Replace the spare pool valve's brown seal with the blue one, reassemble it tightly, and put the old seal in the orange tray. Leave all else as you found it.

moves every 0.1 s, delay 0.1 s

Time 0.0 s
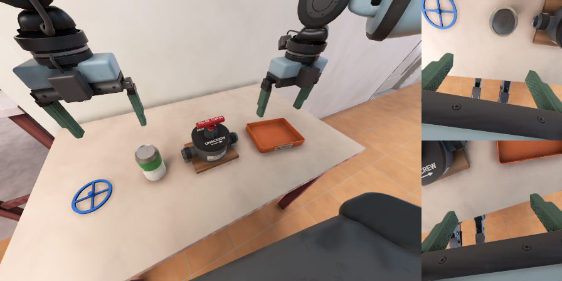C546 R550555334500600500595500531110e612494288 L452548307500600500595500531110e398505253

hold
B500499499
B502495497
B504490495
B505484492
B506479490
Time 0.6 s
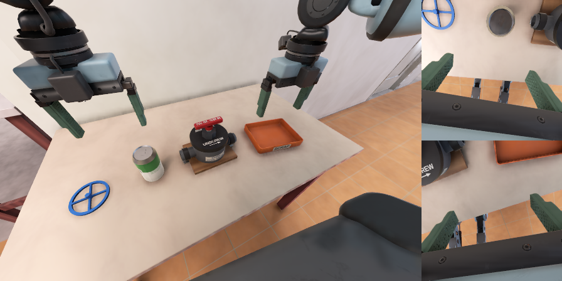C546 R550555334500600500595500531110e613494289 L453548308500600500595500531110e399505254

B508475488
B509472485
B510469484
B510467483
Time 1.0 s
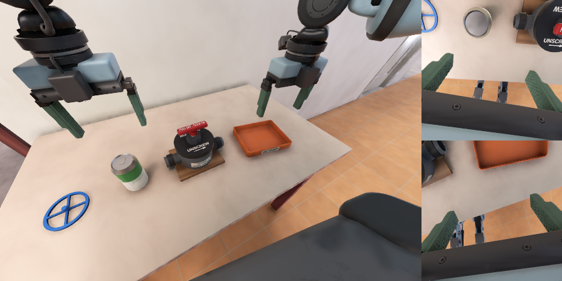C546 R550555334500600500595500531110e612494288 L453548308500600500595500531110e398505253

B511465482
B511464481
B511464481
B511464481
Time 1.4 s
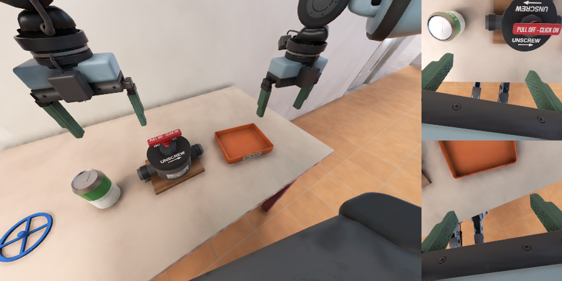C546 R550555334500600500595500531110e612494288 L453548308500600500595500531110e398505253

B511465482
B510467483
B509470485
B509473486
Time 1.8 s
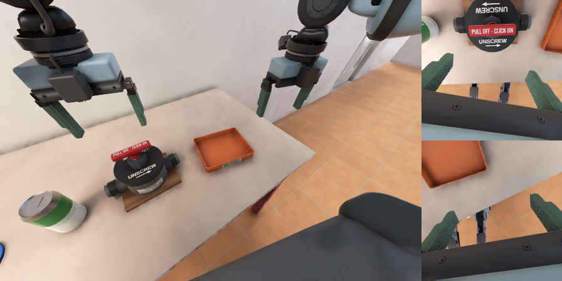C546 R550555334500600500595500531110e612494288 L452548307500600500595500531110e398505253

B508477488
B506481490
B504486493
B503491495
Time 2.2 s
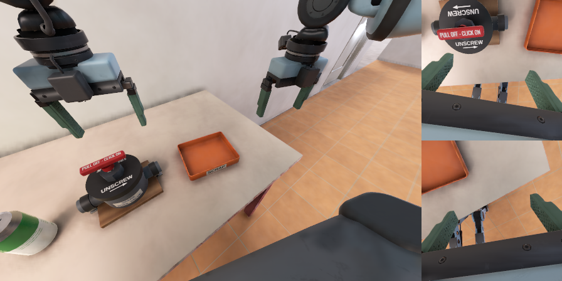C546 R550555334500600500595500531110e612494288 L452548307500600500595500531110e398505253

hold
hold
hold
hold
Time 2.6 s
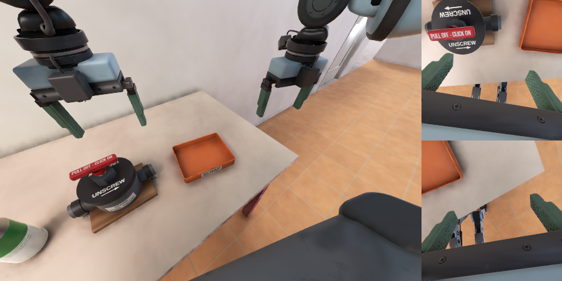C546 R550555334500600500595500531110e612494288 L452548307500600500595500531110e398505253

hold
hold
hold
hold
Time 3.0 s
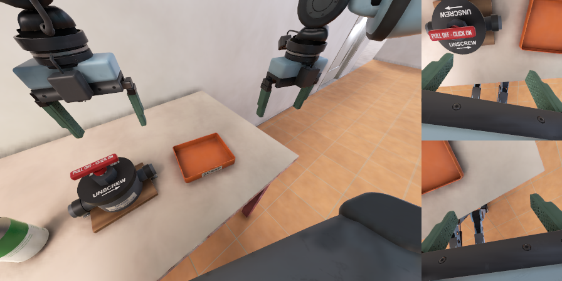C546 R550555334500600500595500531110e612494288 L452548307500600500595500531110e398505253

R503500501 L496500499500495500468
R507500502 L492500498500489500500
R512500504 L488500497500485500500
R515500505 L486500497500483500500
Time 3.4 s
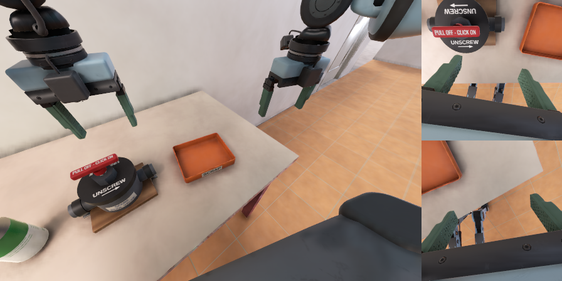C546 R552555335500600500595500531110e613494288 L450548307500600500591500541079e397505252

R513500504 L485500497500481500500
R509500503 L485500497500481500500
L485500497500482500500e493496490
L487500497500482500500
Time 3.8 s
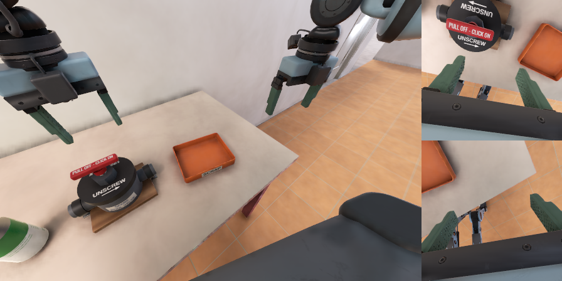C546 R557555336500600500595500531110e616496287 L443548306500600500576500565078e393505248

R500500500 L489500497500481500500
L490502497500481500500
L491503498499482500500
L491503498499482500500
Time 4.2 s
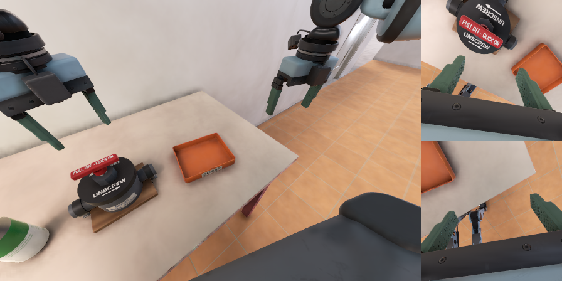C546 R557555337500600500595500531110e616496287 L439549304500600500554500584078e391504245

L492504498500481500500
L493505498500481500500e497498494
L493507498500481500500e497497493
L493507498500482500500
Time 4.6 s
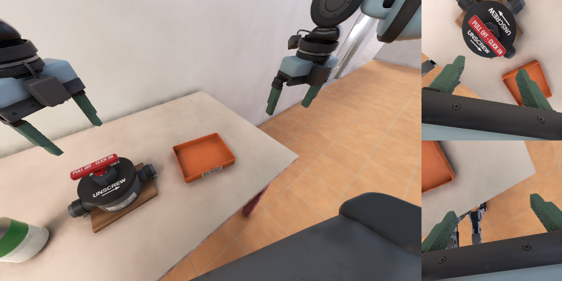C546 R557555336500600500595500531110e616496287 L435551304500600500528500596078e389504242

L494508499500482500500
L495509500500481500500e494511501
L495511499500481500500
L495512499500482500500
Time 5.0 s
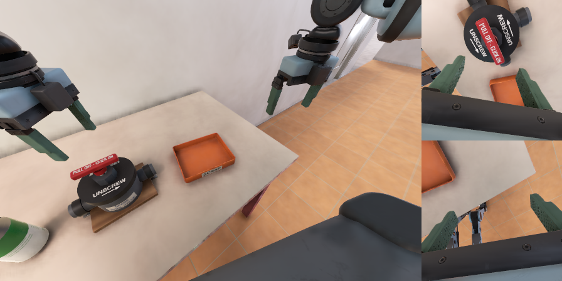C546 R557555336500600500595500531110e616496287 L432555303500600500496500600078e386507241

L497512499500482500500
L497513499500481500500
L497514499500482500500
L498515499500482500500
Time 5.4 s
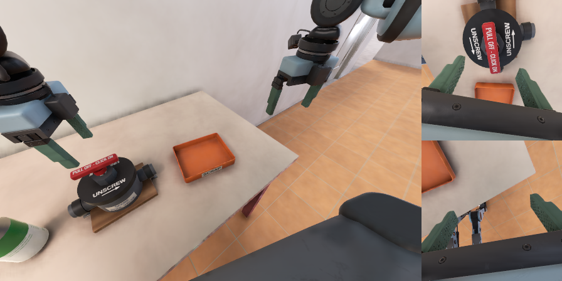C546 R557555336500600500595500531110e616496287 L431561303500600500468500595078e385509240

L499516500500482500500
L499518500500482500500
L499521500500485500500e499503501
L499522500500489500500
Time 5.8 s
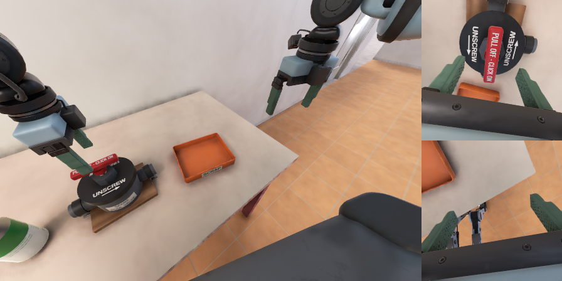C546 R557555336500600500595500531110e616496287 L430568303500600500446500584078e384510240

L500519500
L500515499500499500500
L500508499
hold
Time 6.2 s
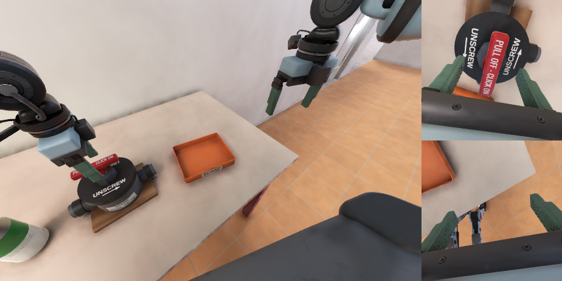C546 R557555336500600500595500531110e616496287 L430576302500600500441500580078e383513241

hold
L500500501500500500460
L500500501500500500460
L500501501500500500460
L500500500500500500460
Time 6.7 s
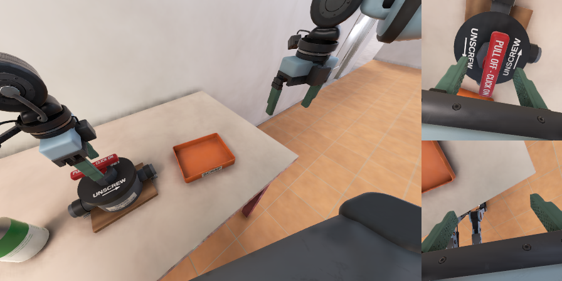C546 R557555337500600500595500531110e616496287 L430576303500600500441500580061e383513241

L500500500500500500460
L500500500500500500468
L500500500
hold
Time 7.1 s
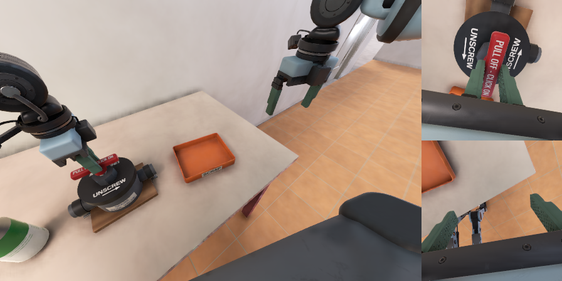C546 R557555337500600500595500531110e616496287 L430576303500600500441500580021e383513241

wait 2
L500494500
L500487500
L500480500500502500500
L499479500500504500500
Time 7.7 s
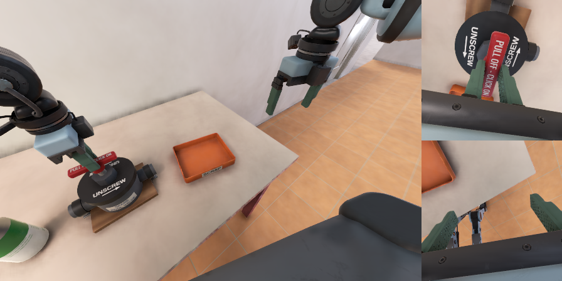C546 R557555336500600500595500531110e616496287 L430572303500600500441500581021e383512241

L492480504500510500500
L483481508500516500500
L472487514500518500500e499500498
L463492518500518501500
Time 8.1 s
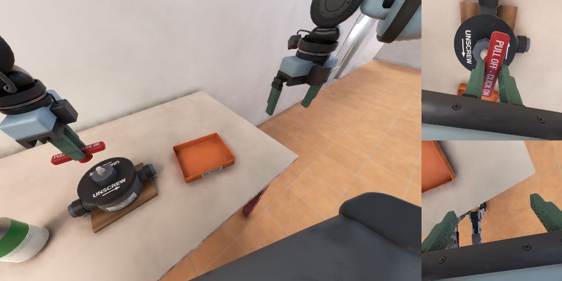C546 R557555336500600500595500531110e616496287 L423563306501600500460500591021e383511239

L461496519500518501500
L462500519500519500500
L467503516500519500500
L472506514501519501500
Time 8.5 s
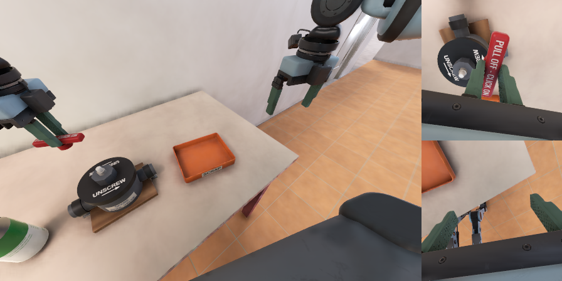C546 R557555336500600500595500531110e616496287 L408562313501600500483501599021e383513240

L476510512501519501500
L478514511500519500500
L480519510500520500500
L483523509500519500500
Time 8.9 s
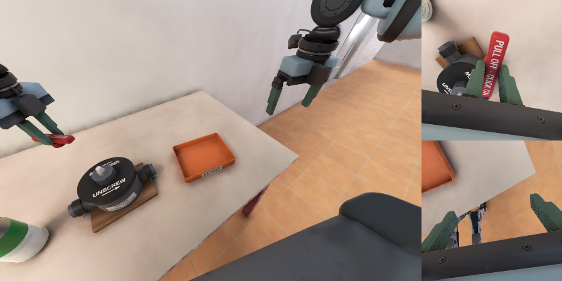C546 R557555336500600500595500531110e616496287 L398567318500600500512500599021e382518242

L485528508500519500500e500510504
L487532506501519501500e499511505
L490537505501519501500
L491542504500519500500
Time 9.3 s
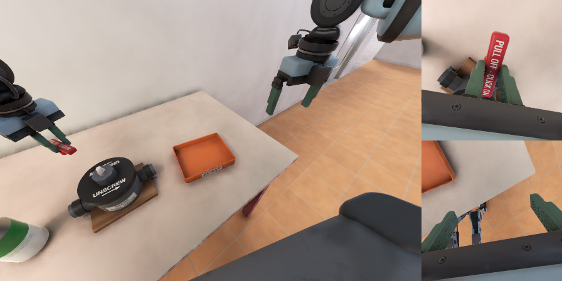C546 R557555337500600500595500531110e616496287 L391581322500600500540500591021e382523245

L493546503500519500500
L496548502500518500500
L498543501500513500500
L500535500500508500500
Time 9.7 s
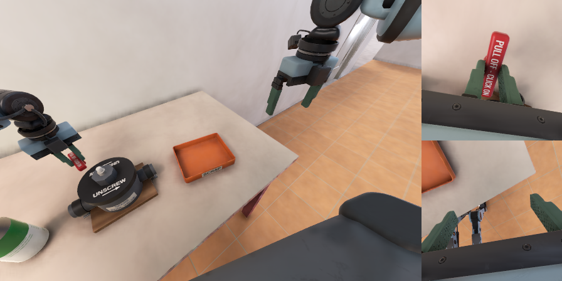C546 R557555336500600500595500531110e616496287 L389601323500600500564500577021e381533247

L501524500501504500500
L501515500
L500507500
hold
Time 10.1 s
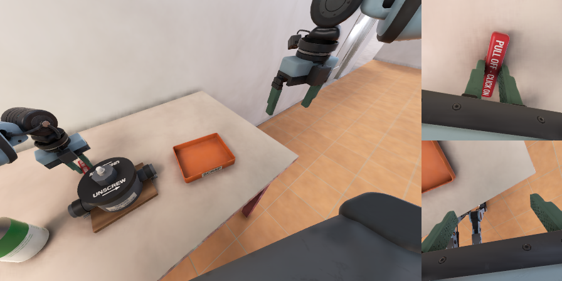C546 R557555337500600500595500531110e616496287 L389610323500600500568500574021e381539247

hold
L500502500500500500540
L500502500500500500540
L500501500500500500539
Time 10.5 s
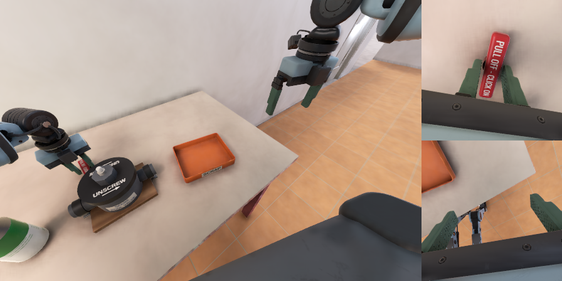C546 R557555336500600500595500531110e616496287 L389611323500600500568500574045e382539247

L500499500
hold
hold
L500499500
L500493500
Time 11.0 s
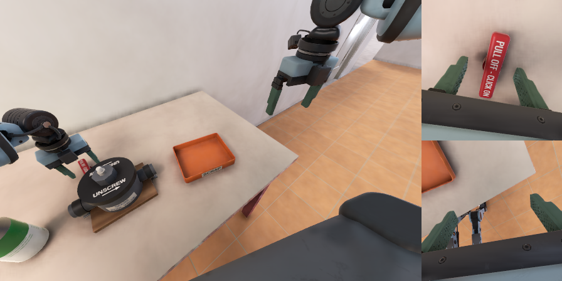C546 R557555336500600500595500531110e616496287 L389611323500600500568500574070e381539247

L500484500500501500500
L501471500500506500500
L502462499500512500500e499480496
L504457498500516500500
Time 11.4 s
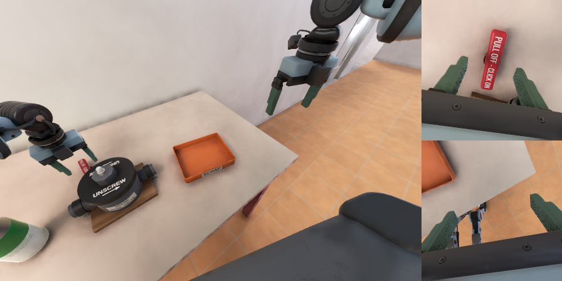C546 R557555336500600500595500531110e616496287 L389604323500600500571500571070e381536247

L506457497500519500500
L509461495499519500500
L512465494499519500500
L515471493500519500500
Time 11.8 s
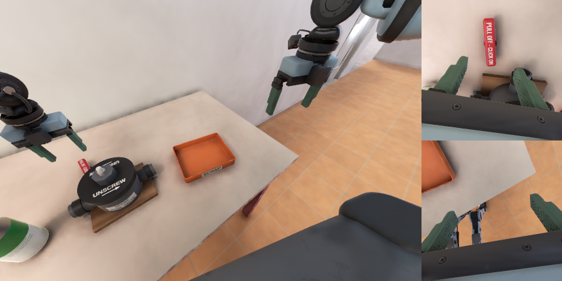C546 R557555336500600500595500531110e616496287 L392585321500600500587500550070e381528245

L517475492500518500500
L520480490500518500500
L523484489500519500500e500490496
L526490487499519500500e500492496
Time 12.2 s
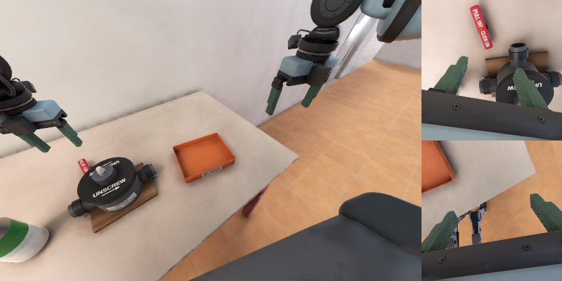C546 R557555336500600500595500531110e616496287 L399574318500600501597500523070e380523242

L529494486499518500500e500494497
L533497484500518499500
L537499481500518499500
L540502480500518500500
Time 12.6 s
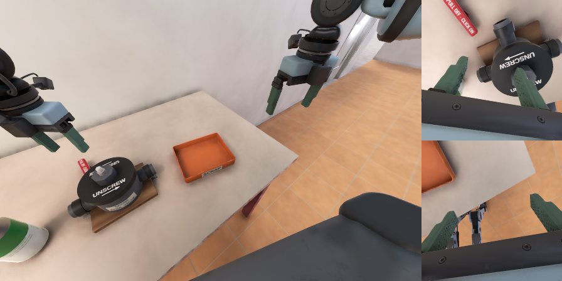C546 R557555336500600500595500531110e616496287 L412571312500600500600500495070e380520241

L539505481500518500500
L530513485499518499500
L518520491499518499500
L508527496500517500500e499510503
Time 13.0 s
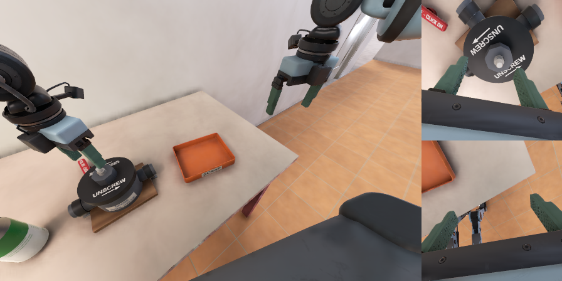C546 R557555336500600500595500531110e616496287 L428573304500600500595500467070e381521242

L503531499500514500500e499511503
L500526500500508499500e499510502
L500517500500503500500e499507501
L500508500500501500500
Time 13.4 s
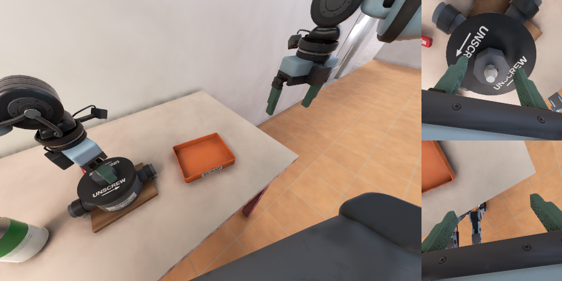C546 R557555336500600500595500531110e616496287 L430585302500600500586500449070e380525243

hold
hold
hold
L499500500500500500460
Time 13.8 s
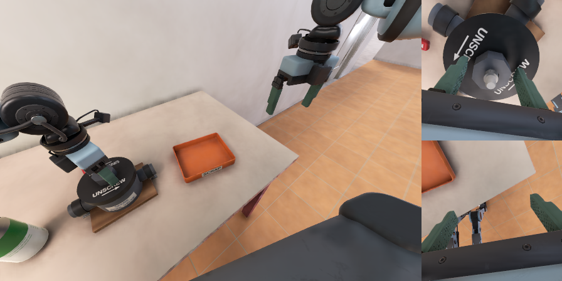C546 R557555336500600500595500531110e616496287 L430587302500600500585500448070e380526243

L499500500500499500460
L499500500500499500460
L499500500500499500460
L499500500500495500490
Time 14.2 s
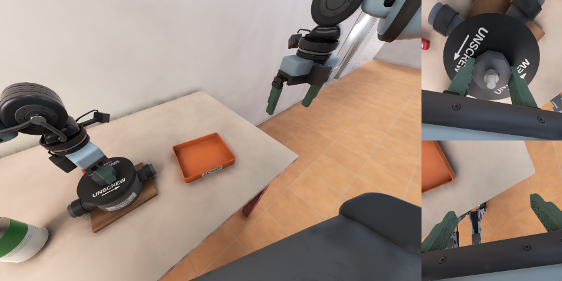C546 R557555336500600500595500531110e616496287 L430587302500600500586500448049e380526243

L500500500500489500490
L500500500500478500490
L500500500500466500500
L499500500500456500500e501496500
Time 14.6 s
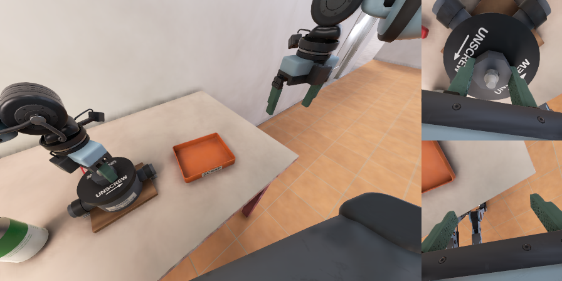C546 R557555336500600500595500531110e616496287 L430587302500600500596500471048e380526243

L499500500500450500500
L500500500500447500500e501493499
L500500500500447500500
L500500500499447500500
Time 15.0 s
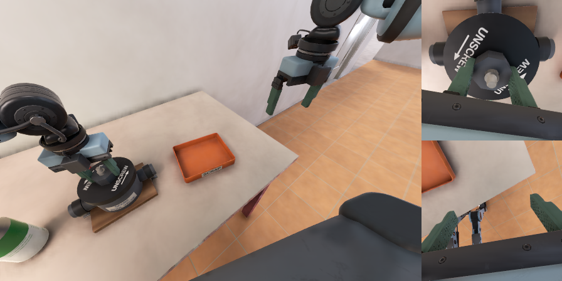C546 R557555336500600500595500531110e616496287 L430587303500600500590499545048e380525243

L500500500499447500500e501496500
R500500500 L500500500499447500500
L500500500499447500500e502493500
L500500500499447500500
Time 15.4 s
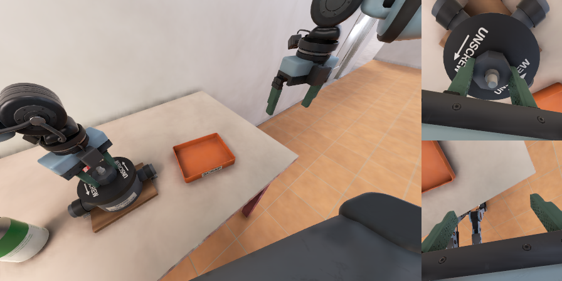C546 R557555336500600500595500531110e616496287 L430587303500600501530499595048e381523243

L500500500499447500500
L500500500499447500500e502493500
L500500500499447500500
L500500500499447499500
